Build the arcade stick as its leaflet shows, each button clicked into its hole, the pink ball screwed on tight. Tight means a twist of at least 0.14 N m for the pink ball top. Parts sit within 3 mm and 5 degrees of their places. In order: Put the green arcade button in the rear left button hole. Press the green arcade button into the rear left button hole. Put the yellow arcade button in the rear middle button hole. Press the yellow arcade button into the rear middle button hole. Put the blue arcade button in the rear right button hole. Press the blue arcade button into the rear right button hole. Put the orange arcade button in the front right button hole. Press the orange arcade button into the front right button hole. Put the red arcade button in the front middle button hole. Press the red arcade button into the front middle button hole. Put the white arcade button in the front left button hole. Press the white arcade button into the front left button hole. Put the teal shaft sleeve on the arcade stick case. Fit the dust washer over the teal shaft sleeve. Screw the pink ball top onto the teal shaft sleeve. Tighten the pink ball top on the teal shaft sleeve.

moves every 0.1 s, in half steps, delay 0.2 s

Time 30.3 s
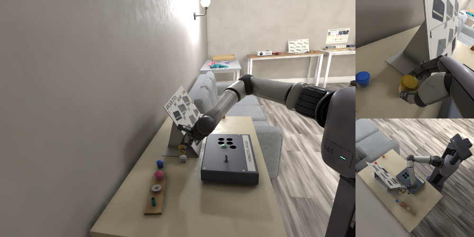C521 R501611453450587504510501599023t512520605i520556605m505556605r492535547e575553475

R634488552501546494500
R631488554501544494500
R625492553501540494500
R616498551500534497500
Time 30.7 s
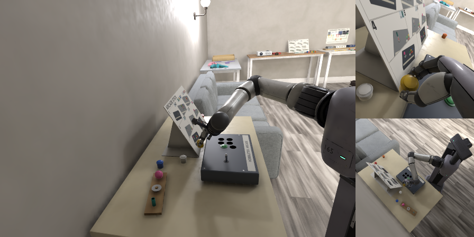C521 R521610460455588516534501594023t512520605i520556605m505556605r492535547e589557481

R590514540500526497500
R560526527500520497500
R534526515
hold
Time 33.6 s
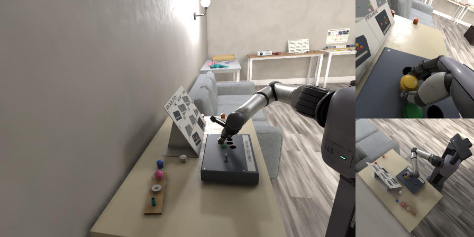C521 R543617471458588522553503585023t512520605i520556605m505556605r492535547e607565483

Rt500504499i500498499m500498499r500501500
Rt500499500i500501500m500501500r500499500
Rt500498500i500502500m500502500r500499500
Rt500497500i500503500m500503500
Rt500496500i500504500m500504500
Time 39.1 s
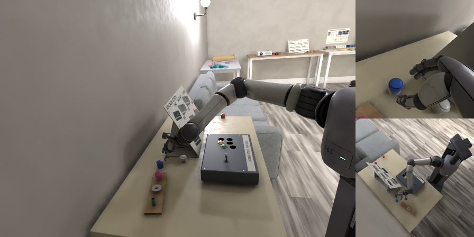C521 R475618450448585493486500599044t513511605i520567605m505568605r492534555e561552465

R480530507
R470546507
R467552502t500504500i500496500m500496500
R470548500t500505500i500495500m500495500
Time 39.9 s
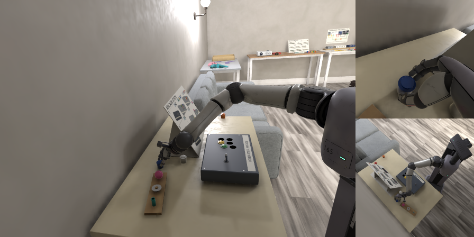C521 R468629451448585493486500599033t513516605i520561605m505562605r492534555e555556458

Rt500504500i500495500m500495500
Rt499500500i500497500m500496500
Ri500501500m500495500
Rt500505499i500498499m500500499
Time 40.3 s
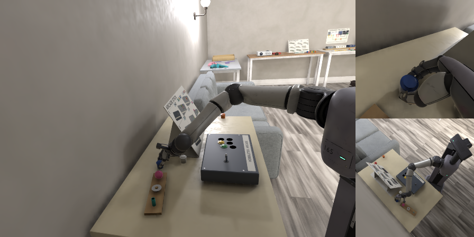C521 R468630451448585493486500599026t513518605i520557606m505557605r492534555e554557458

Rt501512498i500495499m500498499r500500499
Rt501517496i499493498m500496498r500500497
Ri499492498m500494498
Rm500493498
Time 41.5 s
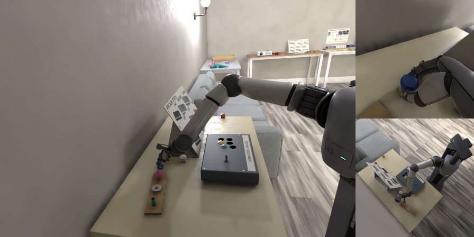C521 R468630450448585492486500599023t513521604i520557605m505556605r492534549e548543446

Re476468415
Re478474411
Re479484406
Rr500501499e483490405
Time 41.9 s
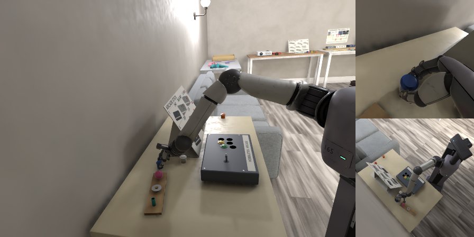C521 R468630451448585492486500599023t513521604i520557605m505556605r492535547e544537433

R500490500e488492411
R502470499500504500500e499480438
R512446496500508500500
R540424493502516499500
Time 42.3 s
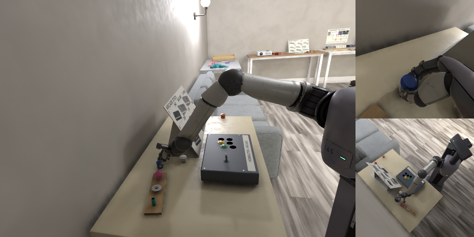C521 R468629451449585493486500599023t513521604i520557605m505556605r492536547e542536420

R570418487500524497500
R603428480500530497500
R625444476499536496500
R639460475499540496500
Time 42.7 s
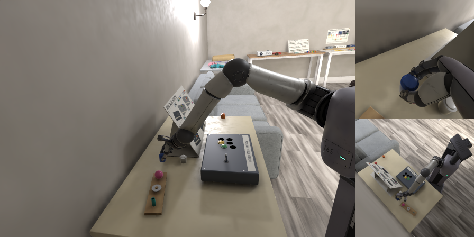C521 R476618450448586498497500600023t513521604i520557605m505556605r492536547e546524416

R646470481499542496500e548434467
R648476494499544496500e545442474
R647478509499546496500e544448485
R643480527498548494500e541454502
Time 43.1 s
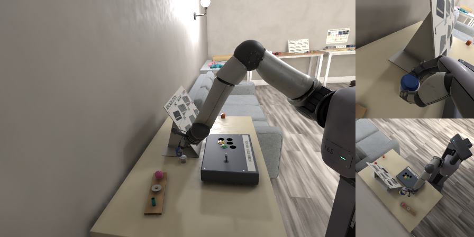C521 R497612447451587508518501598023t513521604i520557605m505556605r492536547e554512411

R638480547498548494500
R628480567498546494500
R618480584499546496500
R608482594499544496500
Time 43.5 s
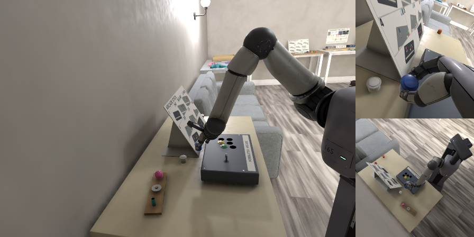C521 R518609454456588519542501591023t513521604i520557605m505556605r492536547e560505412

R600488600499542496500
R593498600499538496500
R581510591499532496500
R562528569499524496500
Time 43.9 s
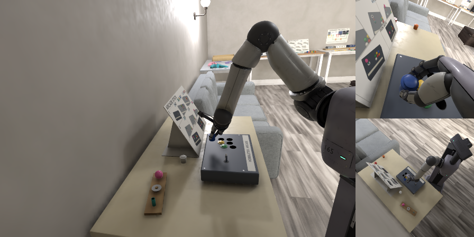C521 R535607469463589527561501579023t513521604i520557605m505556605r492536547e564502421

R540536543500518497500
R521530522
hold
hold
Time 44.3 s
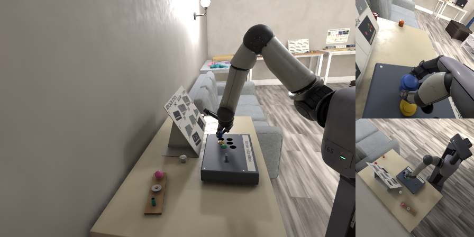C521 R543612479468589531570500572023t513521604i520557605m505556605r492536547e562506426

hold
hold
hold
hold
hold
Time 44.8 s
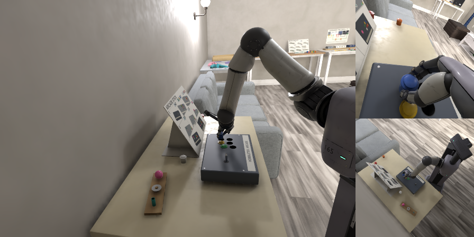C521 R543613479468589531570500571023t513521604i520557605m505556605r492536547e561506427

R499498496
hold
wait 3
R503502500500500503500
R507506502500500507500
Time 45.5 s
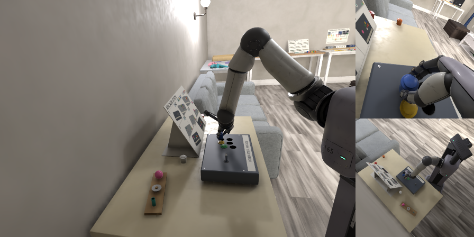C521 R543613479468589531570500571023t513521604i520557605m505556605r492536547e561506427

R511510504
R511510504
R510510503
R507510502t502514496m500493497e489510496
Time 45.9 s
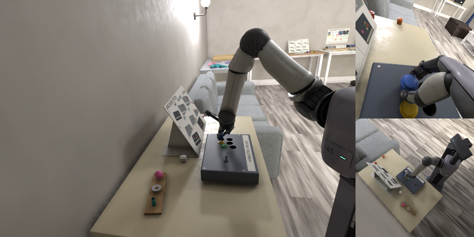C521 R544614479466588531570502571023t513521604i520557605m505556605r492536547e560507426

R506510501e489510496
R503508500e490508497
R502506499e492508499
R500506497
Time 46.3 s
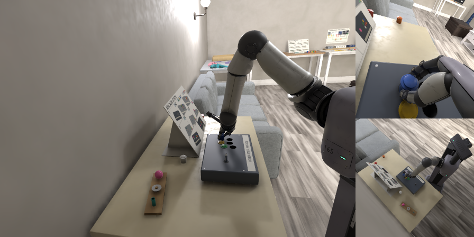C521 R545616480465588531570502571023t514520604i520556605m505556605r492536547e559509426

hold
hold
hold
hold
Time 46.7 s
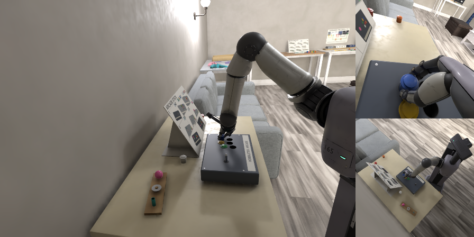C521 R545617480465588532571502571023t514521604i520557605m505556605r492536547e558510426

R499500498t500507499i499496499m500497499
Rt500499500i500499500m500499500
Rt500498500i500501500m500501500
Rt500497500i500503500m500503500
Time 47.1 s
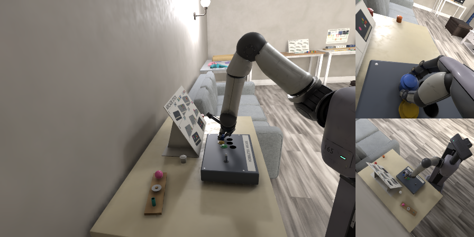C521 R545617480465588532570502571025t514520604i520557605m505557605r492536547e558510426

Rt500497500i500504500m500504500
Rt500496500i500506500m500506500r500499502
Ri500504500r500499504
Rt499498500m500504500r500500505
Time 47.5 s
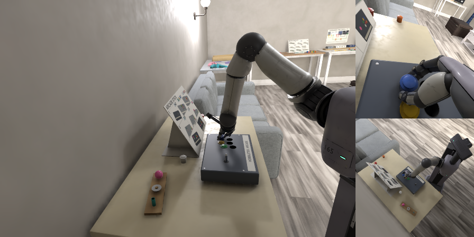C521 R544617480465588531570502571032t514516604i520562605m506561605r492536547e558510426

Rm500503500r500499505
Rr500499504
R500490497m500501501r500499504
R499476496500498503500
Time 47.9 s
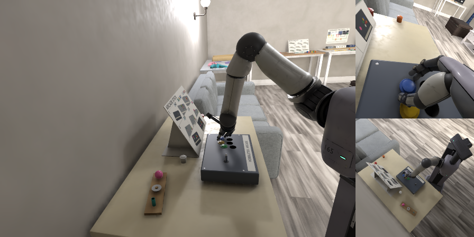C521 R544617480465588532570502571037t513514604i520564605m506565605r492534553e558510426

R491468492
R481470484500496507500m500499500
R473484480500494507500
R472500479500494507500
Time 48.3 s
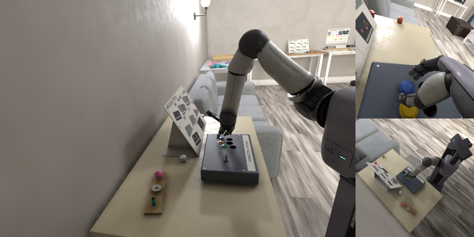C521 R543613479464588531570503572038t513514604i520564605m506565606r492534556e560507425

R478510484499496506500
R487518490
R495518494
R499520496
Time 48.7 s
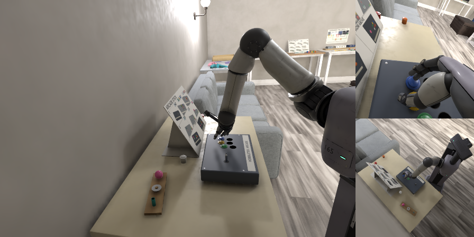C521 R539614477460587530568506573038t513514604i520564605m506565606r492534556e559507423

R500520497
R499518498m498499501
Rm498500501
Rm498500502
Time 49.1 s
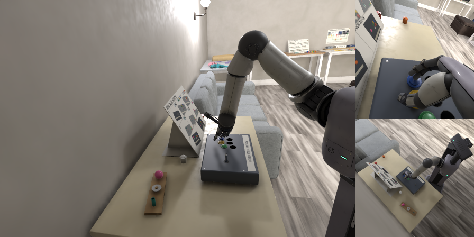C521 R540615477460586531568505573037t513514604i520564605m507564604r492534556e558509423

hold
Rm496500503
hold
R498498497
R500472497m496501503
R500448497
R503428498m497500502
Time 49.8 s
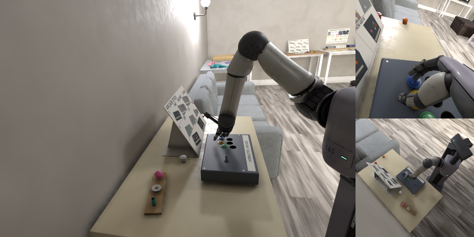C521 R539615477460586531568504574037t513514604i520564605m506564605r492534556e559508423

R503432498m501499499
R503454498
Rm502500498
hold
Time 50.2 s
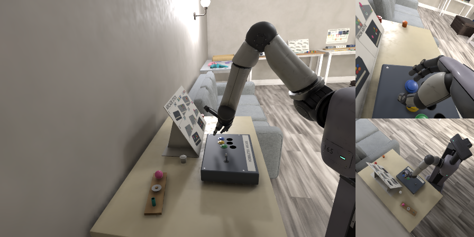C521 R539606476460587530567506574037t513514604i520564605m504564606r492534556e567501423

hold
hold
hold
B498498499
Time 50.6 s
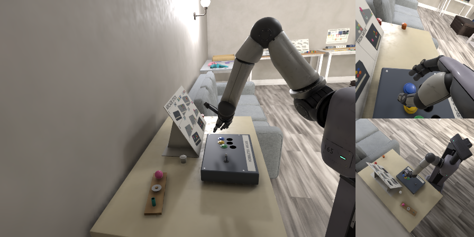C521 R539604477460587530568506573037t513514604i520564605m505564605r492534556e568500424

B493491498
B485482495
B477472493
B470464491
B465457489
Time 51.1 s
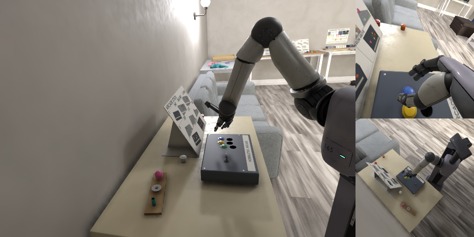C521 R543604482461587530568506573037t513514604i520564605m505564605r492534556e573500432

B461453487
B458450486
B457448486
B457449486
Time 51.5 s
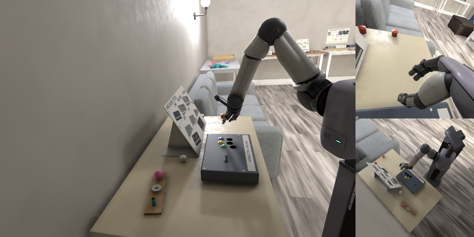C521 R560604506461587531571506570037t513514604i520564605m505564605r492534556e588500455

B459452487
B463456488
B469462490
B476470492
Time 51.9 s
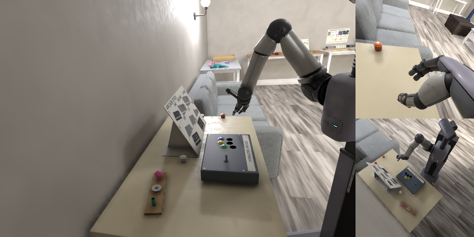C521 R580604532462587533573506568037t513514604i520564605m505564605r492534556e606500479

B483479494
B490488497
hold
hold
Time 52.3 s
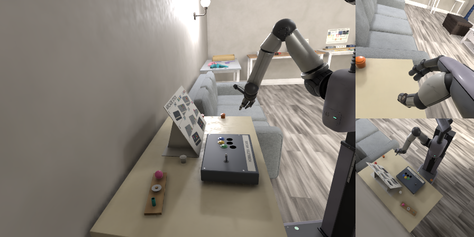C521 R591604546463587534575506566037t513514604i520564605m505565605r492534556e614500490

hold
R500500500
hold
hold
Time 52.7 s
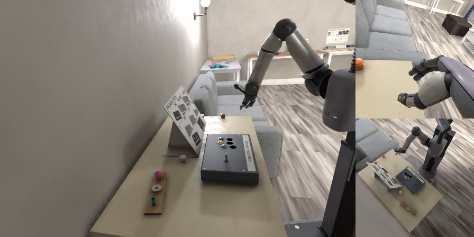C521 R591604545463587534575506566037t513514604i520564605m505565605r492534556e614500490

hold
hold
hold
hold
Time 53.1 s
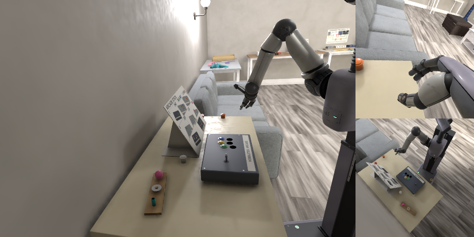C521 R591604546463587534575506566037t513514604i520564605m505565605r492534556e614500490

R489506521501492499500t500497500i500504500m500503500
R477514546503484500500
R463524578504472499500
R453528599504464499500
R449532610506458497500
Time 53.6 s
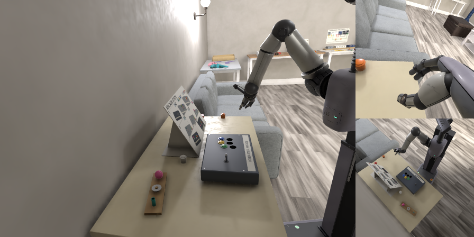C521 R589605549462586533572505569042t513512604i520567605m505567605r492534556e612503492

R446532613506454497500
R448534611507454499500
R451536606507458499500
R459538585506466500500
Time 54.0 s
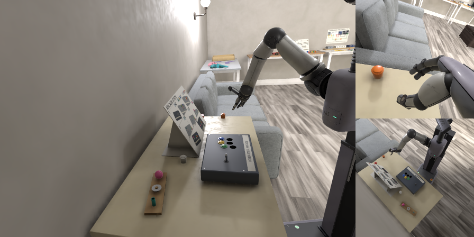C521 R581611566457586526555503583043t513512604i520568605m505567605r492534556e608511503

R471540560504476499500
R480530532
hold
R496504504
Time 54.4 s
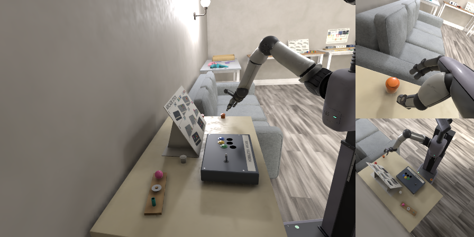C521 R575617579453586520540500592043t513512604i520568605m505567605r492534556e609518514

hold
hold
R496514507
R488530514
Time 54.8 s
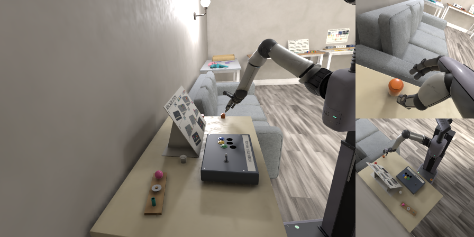C521 R574618580453586519538500592043t513512604i520568605m505567605r492534556e609519515

R478546518
R475554518t500505500i500496500m500496500
R474548513501500501500t500506500i500495500m500495500
R480540508i500495500
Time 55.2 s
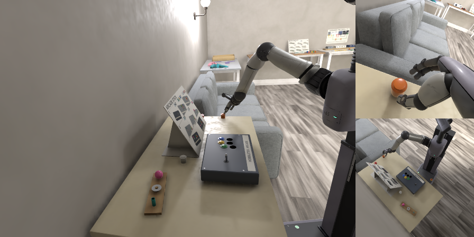C521 R571624582453586519538500592042t513512604i520567605m505567605r492534556e606525517

R486524505t500504500i500495500m500495500
Rt500504500i500495500m500496500
Rt500504500i500495500m500495500
Rt500504500i500495500m500495500
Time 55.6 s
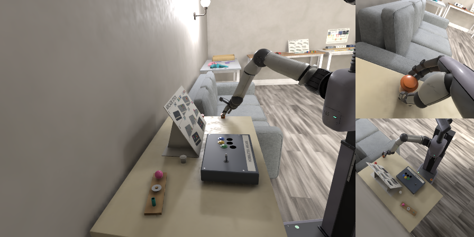C521 R568629584453586520538500592029t513518605i520560605m505560605r492534556e604531519

Rt500499500i500497500m500495500
Rt500503499m500499499
Rt500510498i499496499m500498499r500500498
Rt501516496i499494498m500497498
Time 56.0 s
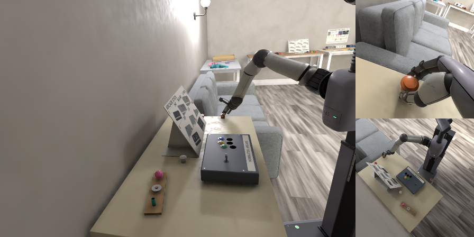C521 R568630584452586520538500592026t513518605i520557606m505557605r492534556e604531519

R500496497t501515496m500495498r500500497
R502478496500498500500i499493498m500493498
R500458489500496500500r500500498
R497442465500490500500t501513497r500500498
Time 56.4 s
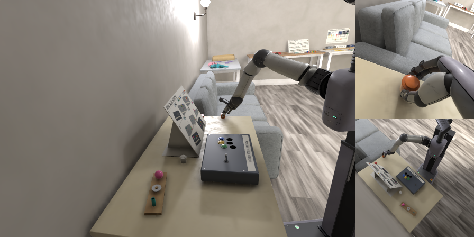C521 R568629584453586520538500593023t513522604i520557605m505558605r492534553e604531519

R493438433500484497500r500500498
R488446402500478497500
R487458381500474497500r500500498
R485470366500472497500
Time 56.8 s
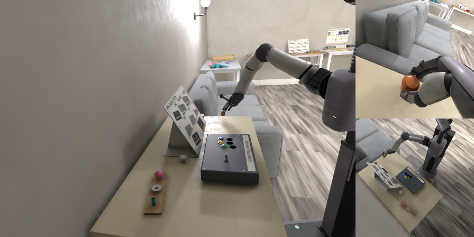C521 R567621576452586516532500595023t513521604i520557605m505557605r492534550e607521515

R484476362500470497500
R484480359500466497500r500501498
R484482359500466497500
R484482359500464497500
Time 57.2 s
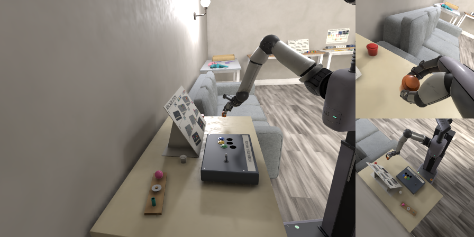C521 R565617555451587509516499599023t513521604i520557605m505557605r492534549e609513509

R484482359500464497500
R484482359500464497500r500501499
R484484359500464497500
R484484359500464497500
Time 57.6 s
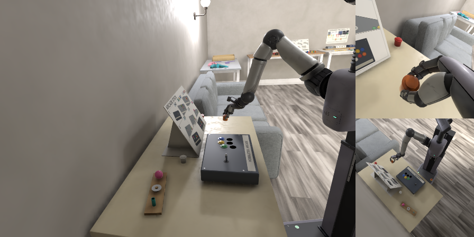C521 R562614534452588500497499600023t513521604i520557605m505557605r492535547e610508502

R484484359500464497500
R484484359500464494500e499480441
R484484359500464494500e499482438
R484484359500466497500
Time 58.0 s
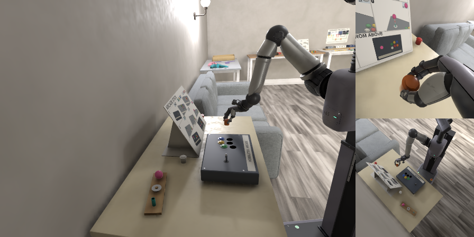C521 R559612512454588491479498598023t513521604i520557605m505557605r492536547e609505492

R484484359500468497500
R484488365500472497500
R486494376500476497500
R489510403499480499500
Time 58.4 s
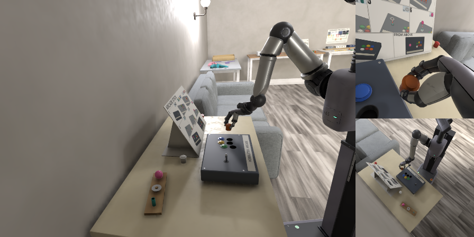C521 R556610490458589484462499593023t513521604i520557605m505557605r492536547e609502481

R493522433499486499500
R497522462
hold
R500506492
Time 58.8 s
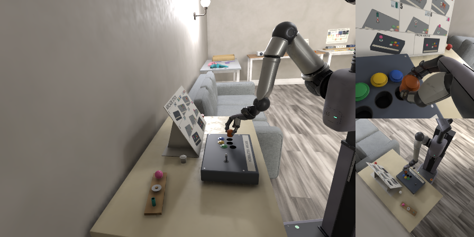C521 R555612478460590480454499589023t513521604i520557605m505557605r492536547e607504475

hold
hold
hold
R500504503499500499500
R500510506500500497500
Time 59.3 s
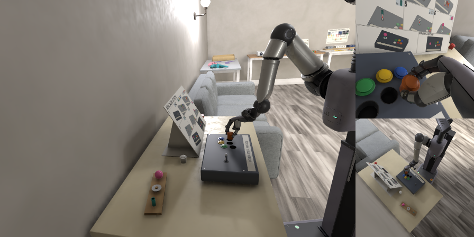C521 R555613477461590480454499589023t513521604i520557605m505557605r492536547e606505474

R498512507
R498512507500500497500
R498510507
R500510506
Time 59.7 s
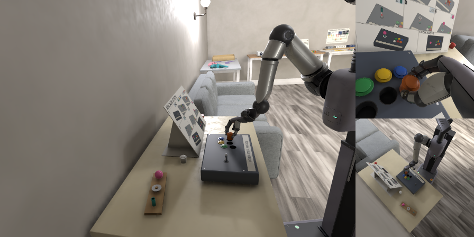C521 R554614478462590480454500589023t513521604i520557605m505557605r492536547e605506475

R500510503
R500508500
R501508499
R501508499
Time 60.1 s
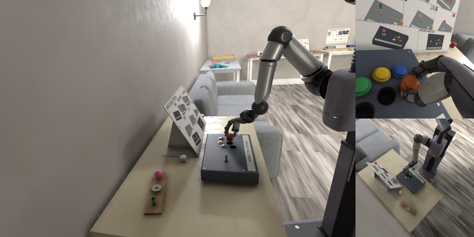C521 R554616479462590480454501589023t513521604i520556605m505557605r492536547e603507476

hold
hold
hold
Rt501510498i499495499m500495498
